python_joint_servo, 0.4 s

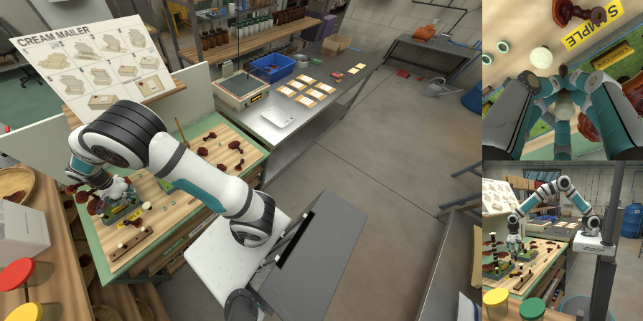R joints -27 37 94 0 49 33, 569 266 154, 0 0 -100, 99 -10 0, 9, tips 0 -11 146, 12 -3 146, 8 11 147, -8 11 146, -11 -3 147. Torso joints 720. Base. Camera -9 134 856, 39 -44 -81, -74 -67 0
arm.servo_j([-0.478, 0.645, 1.648, 0.006, 0.847, 0.575])
arm.gripper.move(0.009)
arm.move_thumb(0.000, -0.011, 0.146)
arm.move_index(0.012, -0.003, 0.146)
arm.move_middle(0.008, 0.011, 0.147)
arm.move_ring(-0.008, 0.011, 0.146)
arm.move_little(-0.011, -0.003, 0.147)
torso.move(0.720)
base.move(0.000, 0.000, 0.000)

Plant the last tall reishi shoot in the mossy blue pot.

arm.servo_j([-0.313, 0.691, 1.579, -0.001, 0.871, 0.414])
arm.gripper.move(0.000)
arm.move_thumb(0.000, 0.004, 0.137)
arm.move_index(-0.008, 0.003, 0.132)
arm.move_middle(-0.005, -0.008, 0.131)
arm.move_ring(0.006, -0.007, 0.132)
arm.move_little(0.012, 0.004, 0.130)
